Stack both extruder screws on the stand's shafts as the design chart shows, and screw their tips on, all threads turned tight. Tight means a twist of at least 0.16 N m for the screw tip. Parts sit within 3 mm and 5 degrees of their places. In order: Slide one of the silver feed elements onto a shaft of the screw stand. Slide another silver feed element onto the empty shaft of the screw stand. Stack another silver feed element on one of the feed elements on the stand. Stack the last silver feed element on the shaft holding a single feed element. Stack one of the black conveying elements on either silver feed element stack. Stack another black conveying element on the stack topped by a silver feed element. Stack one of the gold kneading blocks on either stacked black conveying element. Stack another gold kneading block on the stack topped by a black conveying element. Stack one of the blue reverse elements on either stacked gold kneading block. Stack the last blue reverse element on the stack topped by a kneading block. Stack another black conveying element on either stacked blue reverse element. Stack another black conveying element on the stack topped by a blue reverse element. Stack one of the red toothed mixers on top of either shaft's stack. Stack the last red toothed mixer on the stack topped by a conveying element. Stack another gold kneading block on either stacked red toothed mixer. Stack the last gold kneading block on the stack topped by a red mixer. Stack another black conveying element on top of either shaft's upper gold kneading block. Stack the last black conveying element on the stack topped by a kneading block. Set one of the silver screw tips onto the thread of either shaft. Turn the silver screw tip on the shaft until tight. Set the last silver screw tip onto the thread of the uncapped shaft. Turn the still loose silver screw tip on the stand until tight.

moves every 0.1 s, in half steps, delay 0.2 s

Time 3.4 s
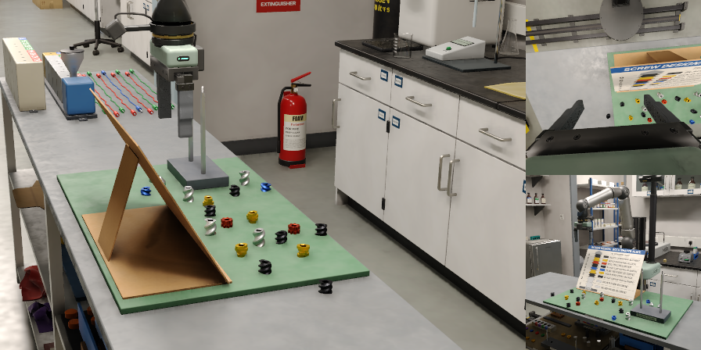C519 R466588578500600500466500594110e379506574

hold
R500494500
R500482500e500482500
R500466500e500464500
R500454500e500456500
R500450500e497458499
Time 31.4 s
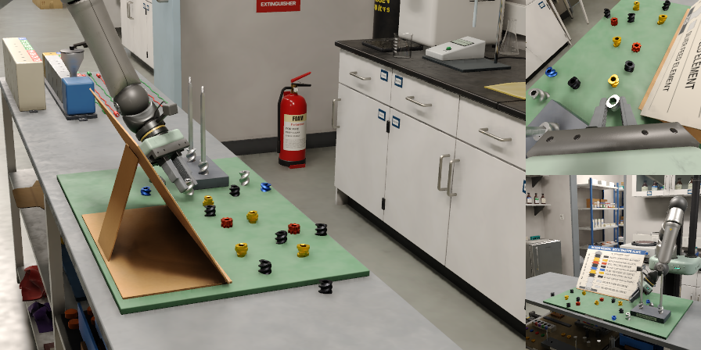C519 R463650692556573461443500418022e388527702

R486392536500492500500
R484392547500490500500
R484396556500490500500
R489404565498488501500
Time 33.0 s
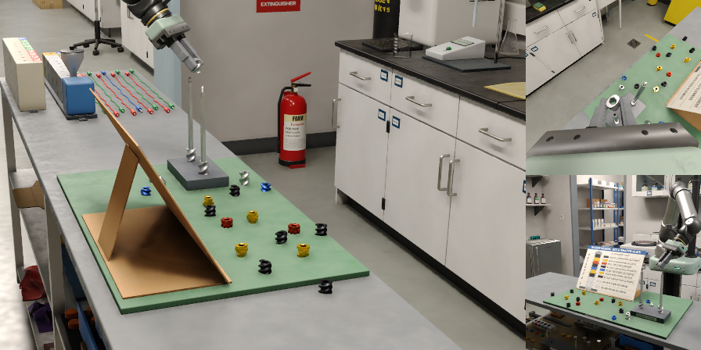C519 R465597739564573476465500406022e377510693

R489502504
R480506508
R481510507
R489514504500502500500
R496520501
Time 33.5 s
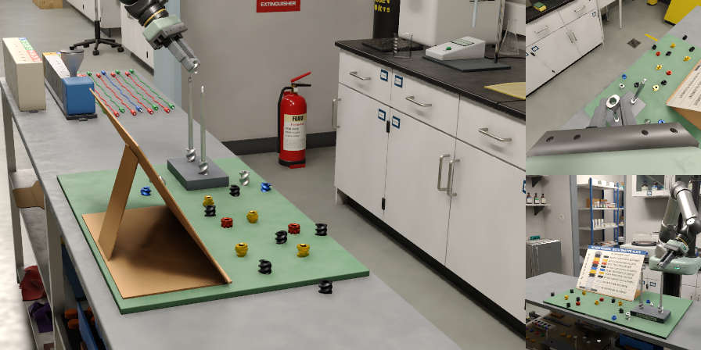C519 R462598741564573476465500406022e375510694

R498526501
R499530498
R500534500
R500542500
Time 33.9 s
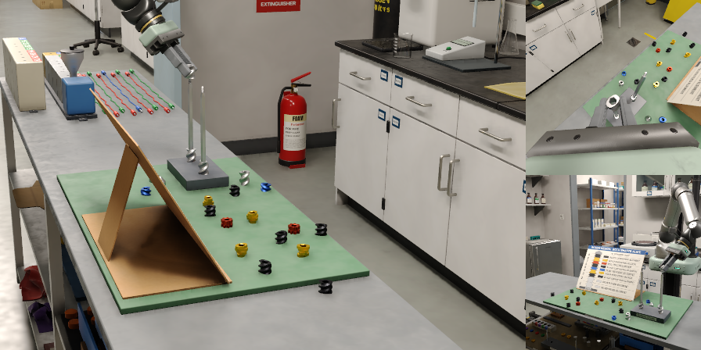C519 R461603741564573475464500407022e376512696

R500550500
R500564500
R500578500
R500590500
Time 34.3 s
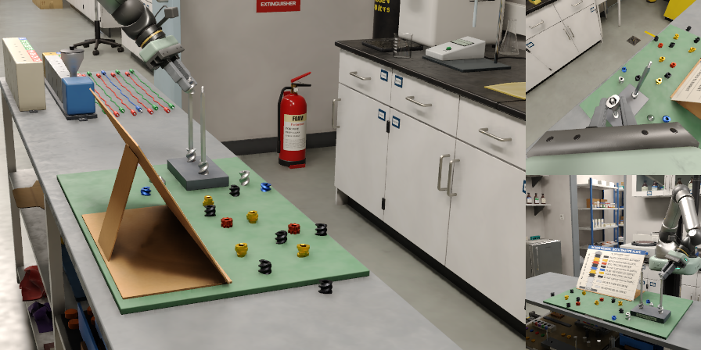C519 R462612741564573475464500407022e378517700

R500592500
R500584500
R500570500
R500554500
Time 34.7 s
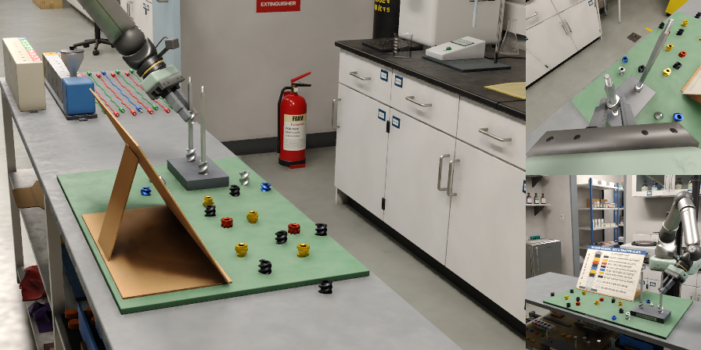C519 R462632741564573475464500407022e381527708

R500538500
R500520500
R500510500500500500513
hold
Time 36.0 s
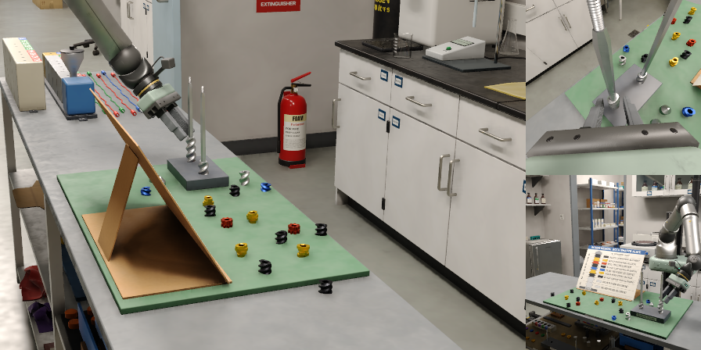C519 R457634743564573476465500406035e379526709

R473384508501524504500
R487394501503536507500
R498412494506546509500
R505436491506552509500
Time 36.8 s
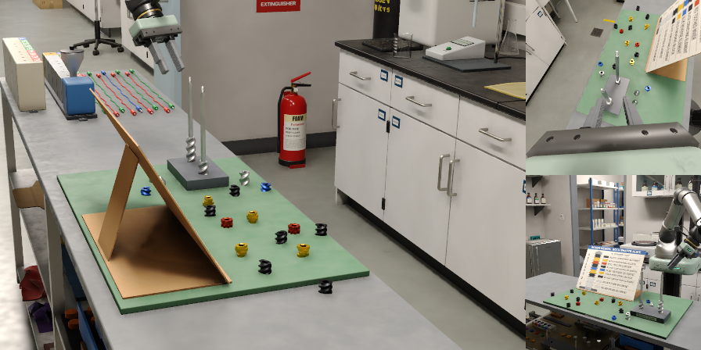C519 R452598742536581454421500439035e379519702

R511480485511550506500
R511484485513550506500
R511486485512552504500
R511488485512552502500
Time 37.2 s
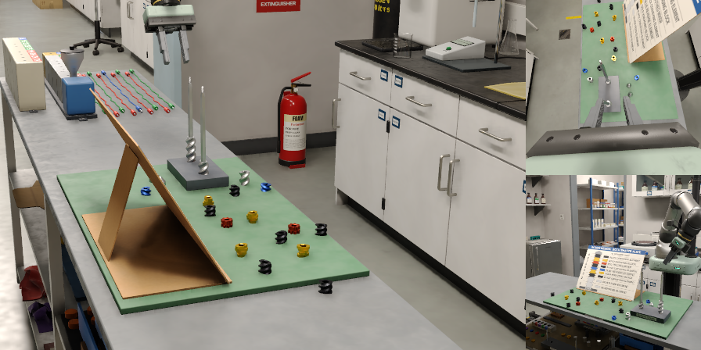C519 R454594739514587452404500473035e387525701

R511490485513550499500
R511492485513550499500
R510492487511550500500
R510494487510552498500
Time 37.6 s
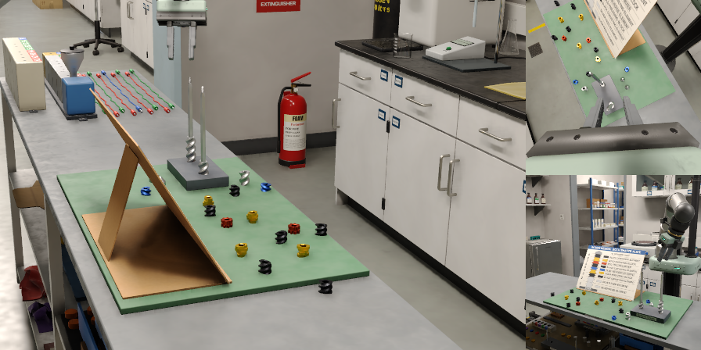C519 R456592736498591458400501507035e392528699

R510496487509552496500
R509494486507552497500
R512496487507552497500
R514498486505552496500
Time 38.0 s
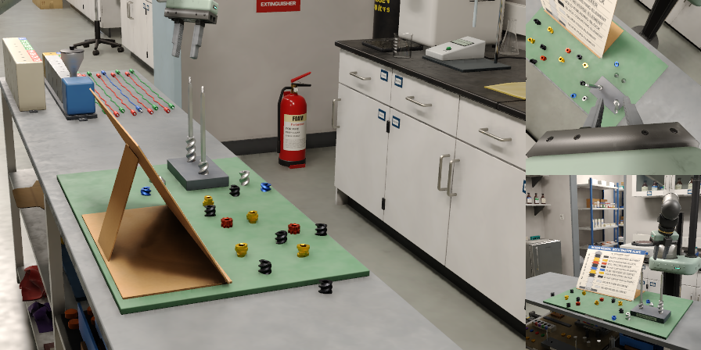C519 R459590733483594470413500549035e398530695

R512498487503550497500
R506500493504532499500
hold
hold
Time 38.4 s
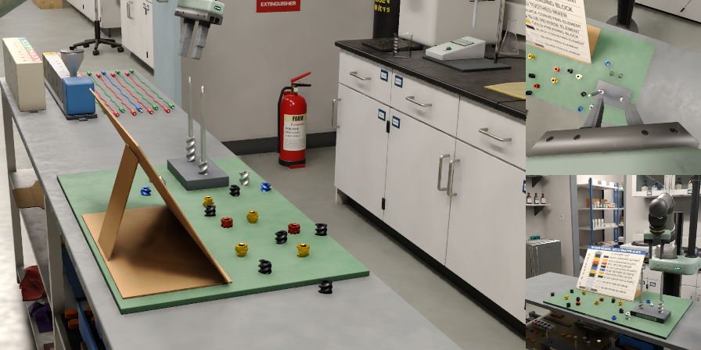C519 R461590730477595479433500575035e400531692

hold
hold
hold
R506500493499524498500
R512500487499548498500
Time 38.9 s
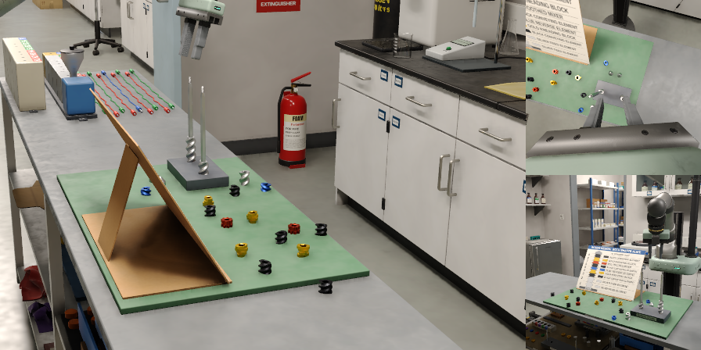C519 R461590730476595480435500576035e400530691

R515502483500556500500
R514504486501558502500
R515504488501556502500
R516502487500554504500
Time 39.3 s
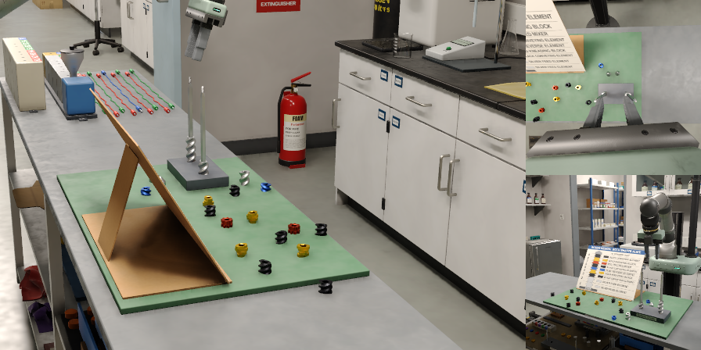C519 R464590728471595490469500595035e403530688

R516504487500554506500
R516506487501554508500
R518506486502552510500
R520508490503550512500
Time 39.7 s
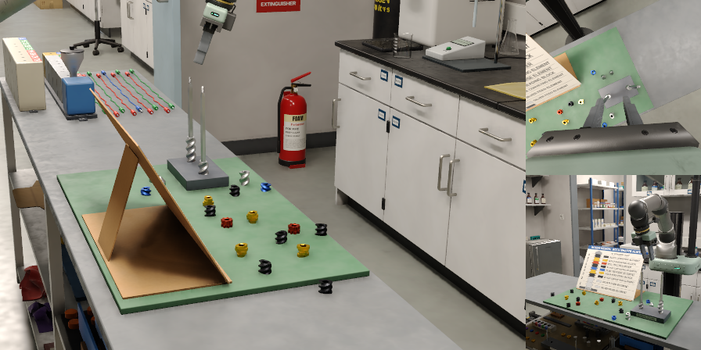C519 R467591725465594504510500599035e406531683

R522512489506548515500
R522512489509548516500
R526514490509548518500
R527516493512548519500
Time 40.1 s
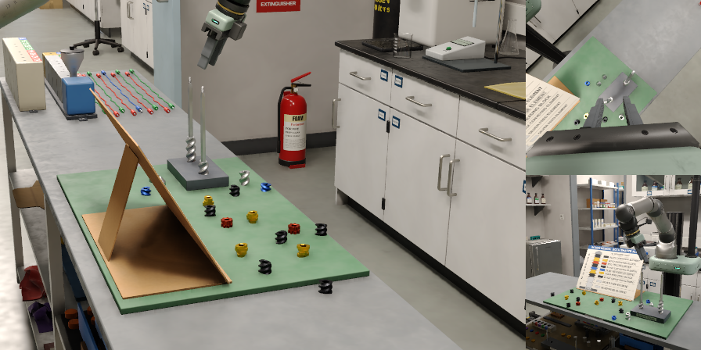C519 R471593723460590519542500591035e410534679

R531520492516546517500
R533524491517546517500
R538536493517548515500
R542550496517548510500
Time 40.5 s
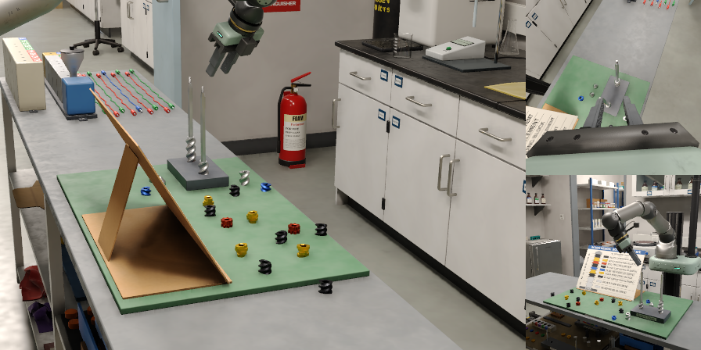C519 R478597721459581542571500570035e415537672

R544576497510544504500
R544600497505540502500
R537620500503532501500e518544502
R526622500502522499500
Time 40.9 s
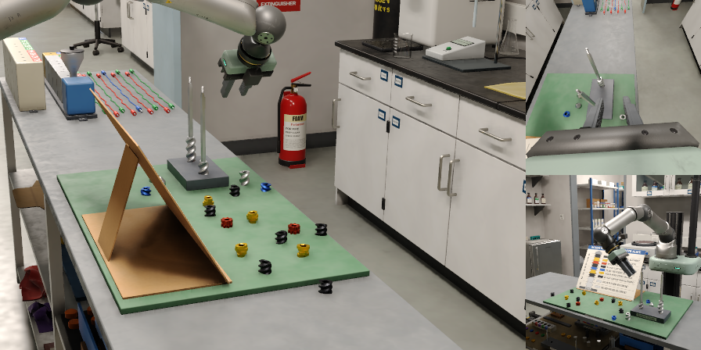C519 R488614720474573563592501538035e420542665

R514618503499512498500
R510608503499506498500
R505584502499504498500
R501558502
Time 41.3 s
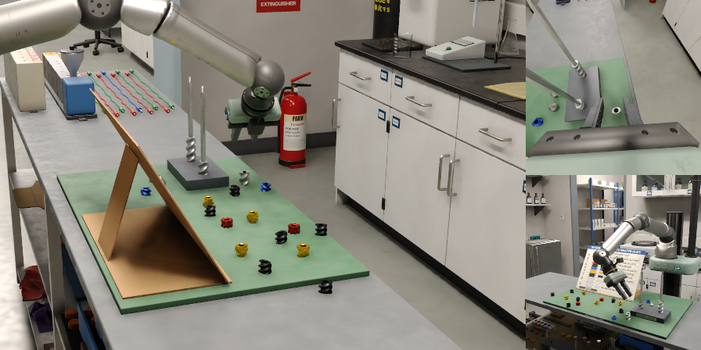C519 R492636720481573566596500528035e423552666

R501528502
hold
R500500500
hold
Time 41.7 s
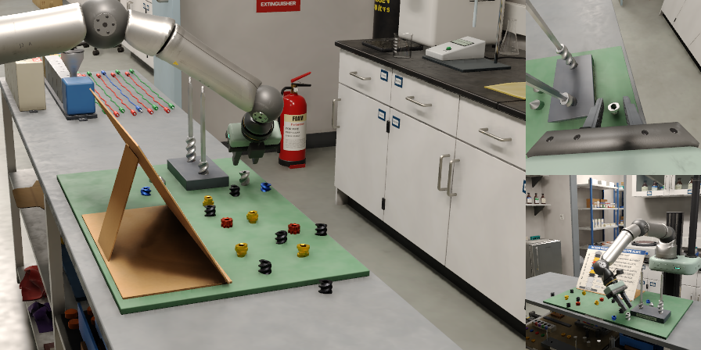C519 R493647721482573566596500526035e425561666

R500502500
R498512501
R497522499
R499532498
R500538500
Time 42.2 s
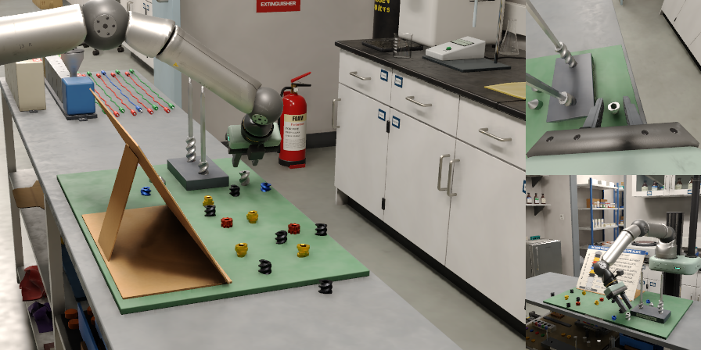C519 R492649721482573566596500527035e425562666

R500536500
R500526500
R500516500
R500508500
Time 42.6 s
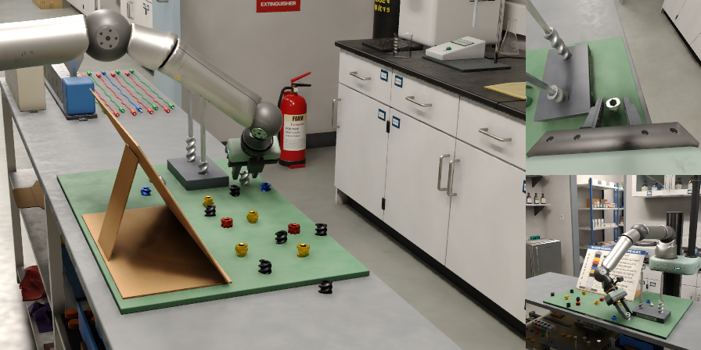C519 R492657721482573566596500527035e426568666

hold
hold
R500500500500500500465
hold
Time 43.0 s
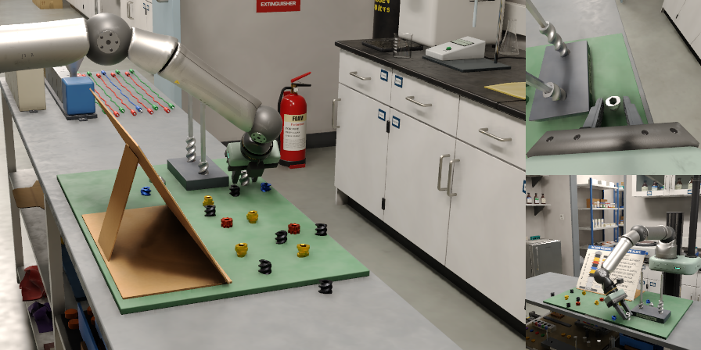C519 R492658721482573566596500527035e426569666

hold
hold
R500496500
R500484500
R500466500
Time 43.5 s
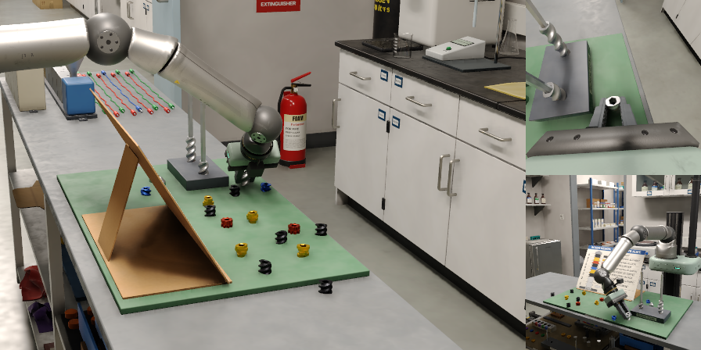C519 R492658721482573566596500527022e426569666

R497442499
R494422496500496500500
R491406493500492500500
R487400490501488502500
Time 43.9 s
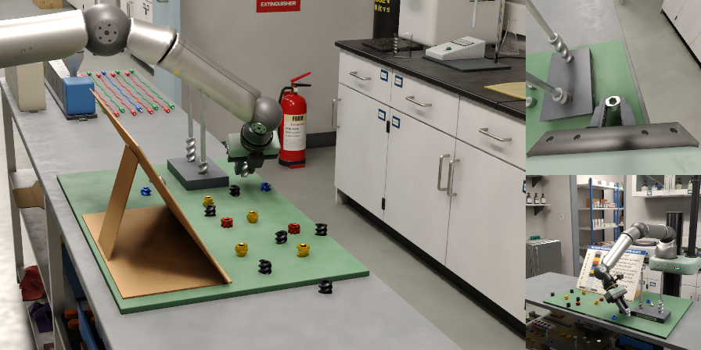C519 R492648720482573566596500527022e425559665

R481396486501484502500
R476398482500480500500
R468400478500476500500
R461404479500474500500e478448500
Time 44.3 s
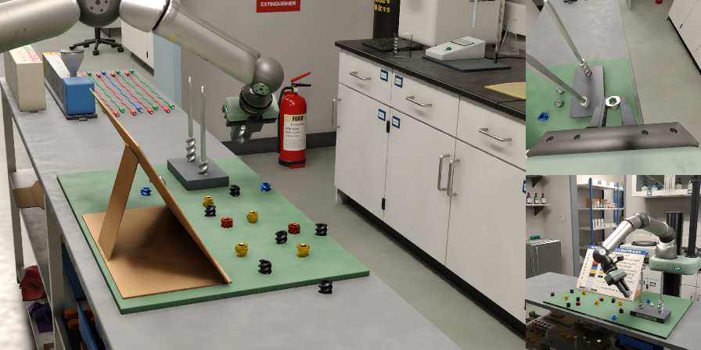C519 R488626718475573564593500536022e421545664

R456410481501472502500
R452414487501472502500
R456432492500478500500
R464452497500484500500
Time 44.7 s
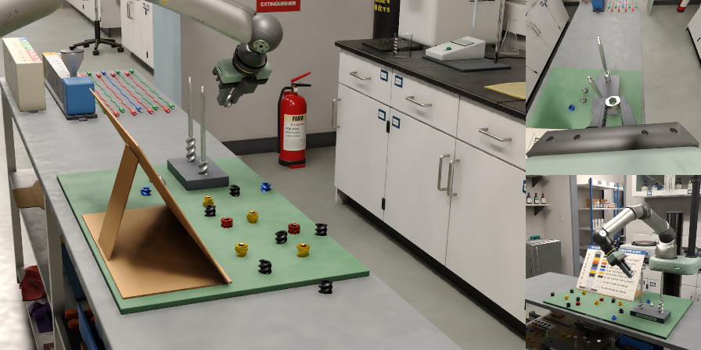C519 R480606713464573558584500554022e416534663

R480476499
hold
hold
hold
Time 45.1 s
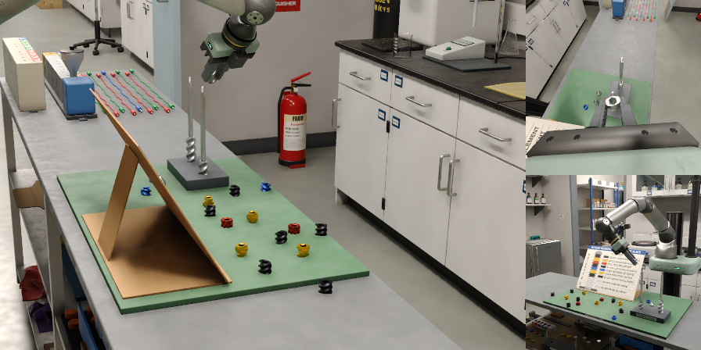C519 R473597712458573554579500562022e413529663

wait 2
R486504519500498500500
R473506534
R476510531
R485514517
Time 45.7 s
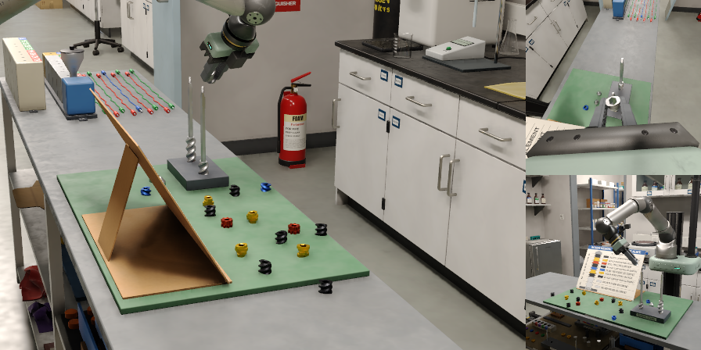C519 R472597715458573554578500562022e411528665

R494520507
R497524503
R501530502
R500534500
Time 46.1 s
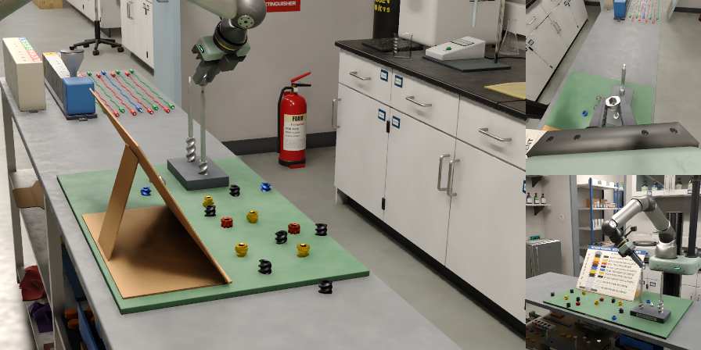C519 R469601718458573554578500562022e411528666

R500542500
R502550499
R502566499
R500578500
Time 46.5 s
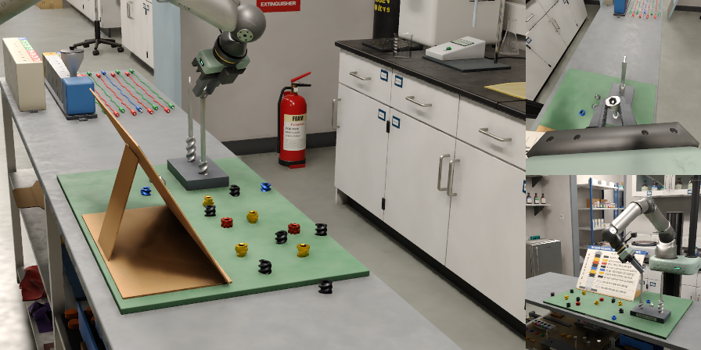C519 R469609719458573554578500562022e414532667

R500588500
R500592500
R502584499
R502572499
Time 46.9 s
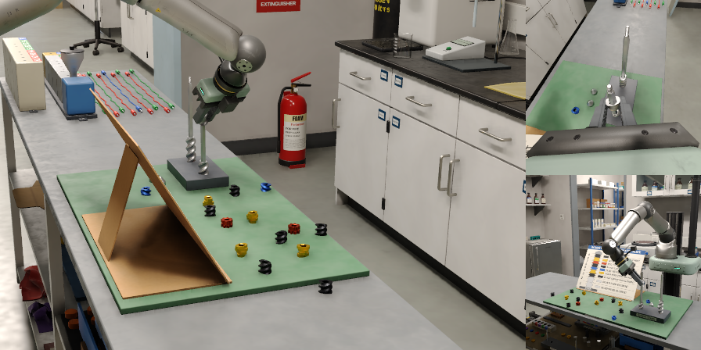C519 R469627719457573554578500562022e418541668

R500554500
R500538500
R500520500
R500510500500500500513
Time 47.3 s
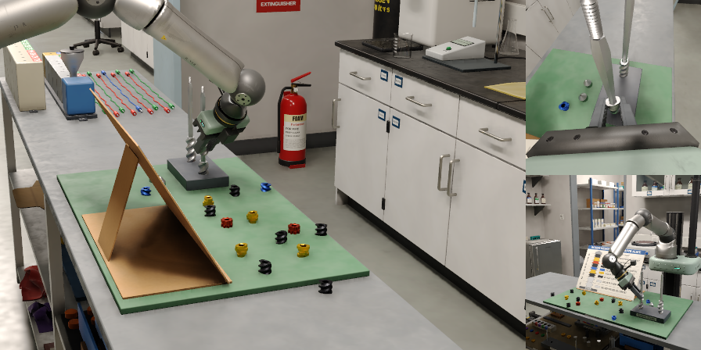C519 R469642719458573554578500562022e421549668

hold
hold
hold
hold
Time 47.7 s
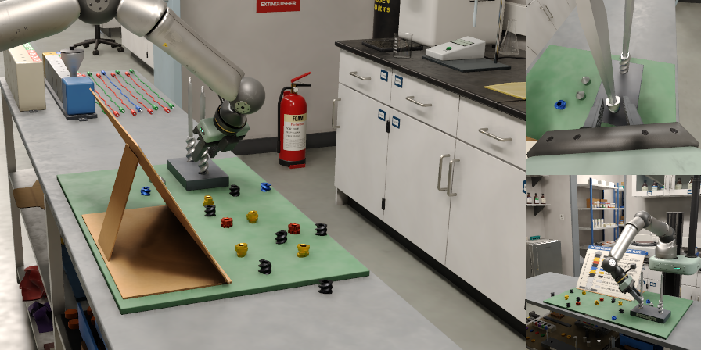C519 R469644719458573554578500562035e421550668

hold
R511496485497490497500
R522494470493480494500
R531494453490470491500
R535492441487462488500
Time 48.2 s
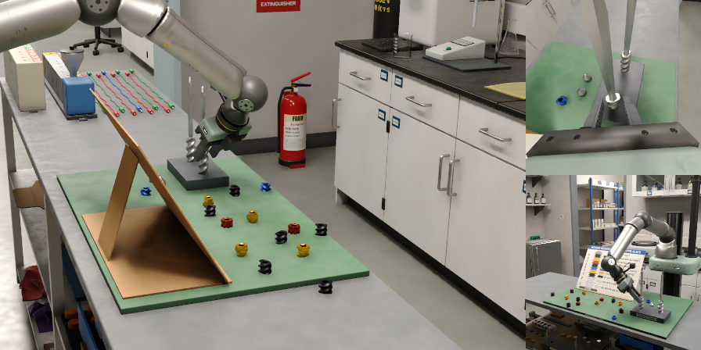C519 R471643715456575549573499568035e422552668

R537492431484456483500
R534496428485456478500
R531498427489456477500
R529498426489454477500
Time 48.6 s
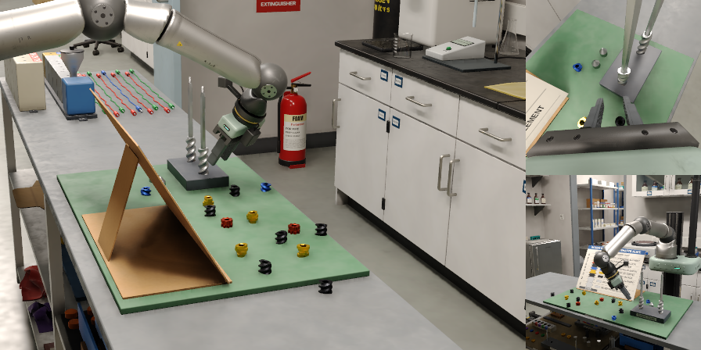C519 R479641701454585526549500587035e424558668

R527498422490454476500
R525498421493454477500
R524500415496450480500
R524504409500446483500e496474484
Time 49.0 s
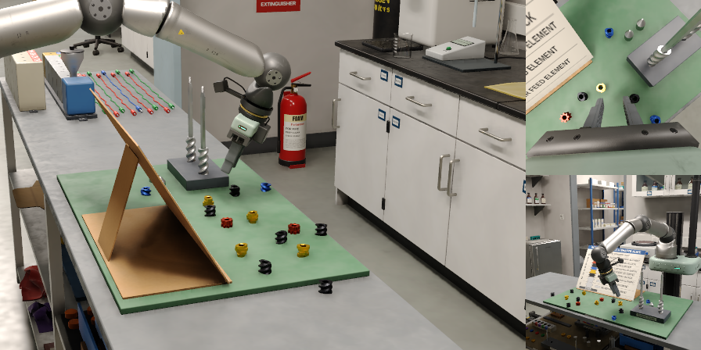C519 R485641684465593506516500599035e423553667

R523504401499444487500
R521504395499442492500
R520506393500440500500
R521508395498440505500
